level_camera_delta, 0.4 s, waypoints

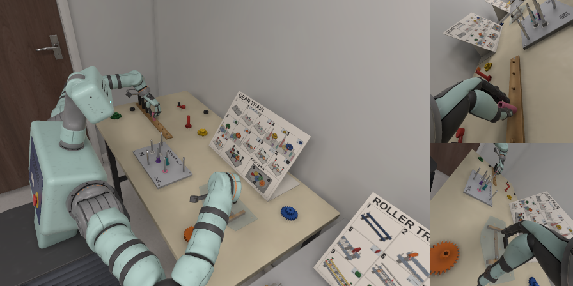R 48 680 600, 0 100 0, 2 0 100, 81, tips 13 -10 103, 18 89 104, 3 90 105. L -273 762 1273, 0 100 0, -94 0 33, 9, tips 13 -27 105, 21 -48 106, 5 -49 106. Base. Camera 807, 4 59 81, 100 -7 0

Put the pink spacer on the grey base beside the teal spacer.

R500500500501500500500t500500500i500500500m500500500 L507473487500500499491t501488495i498505498m499506496 B500500500
